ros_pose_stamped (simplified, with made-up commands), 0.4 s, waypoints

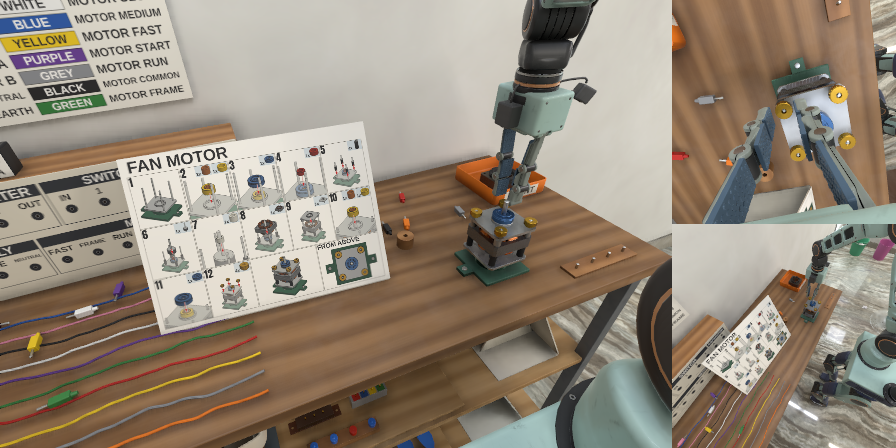R 440 -224 146, 0 -1 -100, -100 1 0, 26. Base. Camera 16 244 489, 77 -24 -59, -33 -94 -6
pose: {position: {x: 0.4400, y: -0.2240, z: 0.1462}, orientation: {x: 0.702, y: -0.712, z: 0.002, w: 0.004}}
gripper: {position: 0.0257}
base: {forward: 0.0000, left: 0.0000, turn_left: 0.000}

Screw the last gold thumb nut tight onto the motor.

pose: {position: {x: 0.4399, y: -0.2242, z: 0.1323}, orientation: {x: 0.926, y: -0.377, z: 0.003, w: 0.003}}
gripper: {position: 0.0087}
base: {forward: 0.0005, left: 0.0004, turn_left: 0.000}
